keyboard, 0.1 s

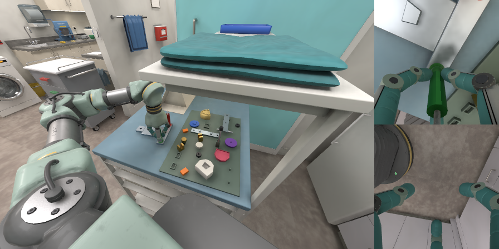R 482 419 -159, 0 100 0, 81 0 -59, 70, tips 0 -43 147, 38 22 147, -37 21 147. L -130 431 421, 0 100 0, 74 0 67, 15, tips 0 16 146, 13 -8 145, -14 -7 145. Base. Head 34 40. Camera 476, 0 65 76, 100 0 0

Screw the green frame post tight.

R> x1 L> e11 x14
